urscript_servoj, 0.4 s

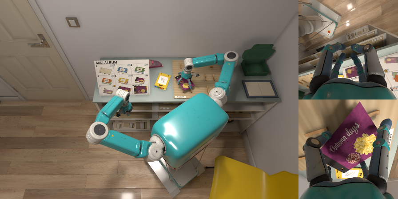R joints 72 82 -75 122 90 -78 -27, 385 -338 58, -1 -2 -100, 13 99 -2, 101, tips 0 -57 123, 87 0 116, 0 58 123, -86 0 116. L joints -64 146 78 115 -66 74 137, 376 233 162, -1 0 -100, 25 97 0, 22, tips 0 18 123, 18 0 123, 0 -18 123, -18 0 123. Torso joints 375. Base. Camera -200 444 1327, 42 -29 -86, -59 -81 -1
servoj([1.2583, 1.4370, -1.3080, 2.1342, 1.5711, -1.3601, -0.4644]) # right
rq_move(50) # right
set_thumb([0.000, -0.057, 0.123]) # right
set_index([0.087, 0.000, 0.116]) # right
set_middle([0.000, 0.058, 0.123]) # right
set_ring([-0.086, 0.000, 0.116]) # right
servoj([-1.1188, 2.5541, 1.3527, 1.9993, -1.1512, 1.2966, 2.3892]) # left
rq_move(210) # left
set_thumb([0.000, 0.018, 0.123]) # left
set_index([0.018, 0.000, 0.123]) # left
set_middle([0.000, -0.018, 0.123]) # left
set_ring([-0.018, 0.000, 0.123]) # left
set_torso([0.375])
set_base([0.000, 0.000, 0.0000])

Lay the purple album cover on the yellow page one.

servoj([1.3339, 1.1345, -1.3000, 1.8482, 1.5578, -1.4346, -0.0142]) # right
rq_move(80) # right
set_thumb([0.000, -0.053, 0.123]) # right
set_index([0.091, 0.000, 0.112]) # right
set_middle([0.000, 0.052, 0.124]) # right
set_ring([-0.087, 0.000, 0.115]) # right
servoj([-1.1195, 2.5542, 1.3526, 1.9984, -1.1507, 1.2966, 2.3881]) # left
set_middle([0.000, -0.017, 0.123]) # left
set_base([0.000, 0.000, -0.0001])
